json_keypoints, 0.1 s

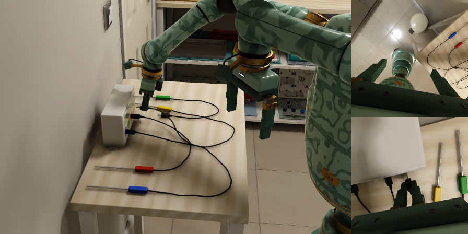R 376 -646 57, 15 -10 -98, -55 -84 0, 12. L 411 -21 364, 0 0 -100, 0 -100 0, 110. Base. Camera 924 642 878, -39 -75 -53, -89 46 1
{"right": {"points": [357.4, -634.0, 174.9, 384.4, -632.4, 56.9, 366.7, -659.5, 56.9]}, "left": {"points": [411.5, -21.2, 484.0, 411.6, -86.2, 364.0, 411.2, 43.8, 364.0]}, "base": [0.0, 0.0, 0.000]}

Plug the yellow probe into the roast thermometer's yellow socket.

{"right": {"points": [359.0, -634.6, 168.7, 382.9, -638.4, 50.7, 371.8, -655.5, 50.8]}, "left": {"points": [411.6, -20.7, 484.0, 411.6, -85.7, 364.0, 411.3, 44.3, 364.0]}}
